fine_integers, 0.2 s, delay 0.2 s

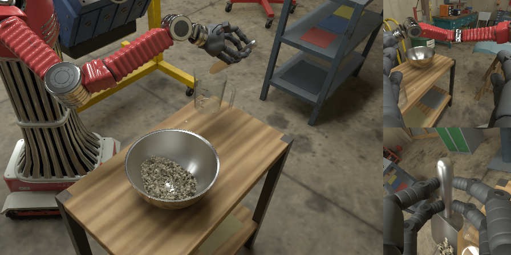R 778 -317 294, 91 18 -38, -4 -87 -50, 13, tips 18 -15 144, 18 13 144, -18 12 144, -18 -10 143. L 499 44 416, -26 -96 -7, -97 26 0, 126, tips 18 74 147, 18 -74 147, -18 -74 147, -18 74 147. Camera 513 -1221 828, 10 72 -69, 100 -8 6
77846,-31697,29371,-22785,4260,-14336,1256,1817,-1534,14425,1842,1322,14438,-1842,1199,14407,-1842,-1045,14329,49923,4355,41590,10585,-13776,9859,12610,1842,7401,14657,1842,-7409,14653,-1842,-7409,14653,-1842,7409,14653

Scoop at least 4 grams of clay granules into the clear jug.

75519,-29046,30861,-21089,873,-16331,0,1836,1386,12801,1842,-2911,11414,-1942,-2975,11037,-1942,2676,11728,49915,4355,41596,10584,-13784,9869,12610,1842,7401,14656,1842,-7410,14652,-1842,-7410,14652,-1842,7410,14652
